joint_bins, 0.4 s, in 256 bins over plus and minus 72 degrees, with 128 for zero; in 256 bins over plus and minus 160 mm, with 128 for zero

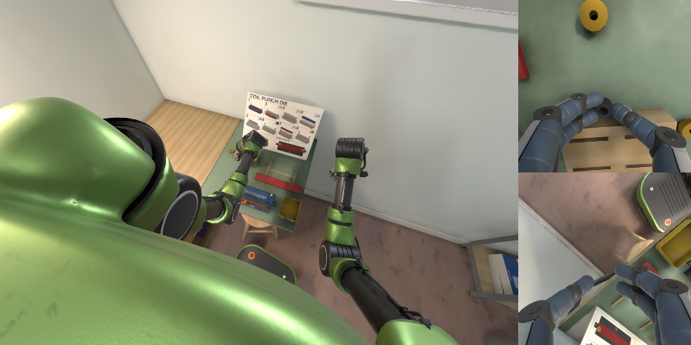R joints -21 21 101 -30 -93 -138, 591 -82 207, 0 0 -100, -87 50 0, 24, tips 0 -21 145, 12 20 147, -12 20 147. L joints 11 13 81 -39 -86 -102, 538 384 31, 0 0 -100, 0 100 0, 10, tips 0 16 145, 12 -10 146, -12 -14 147. Torso joints 683. Base. Head 30 60. Camera 92 35 872, 43 25 -87, 50 -87 0

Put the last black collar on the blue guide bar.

128 128 128 128 128 128 50 128 128 128 128 128 128 128 128 128 116 112 160 132 123 108 0 128 127 128 128 130 127 128 129 128 128 128 128 128 128 128
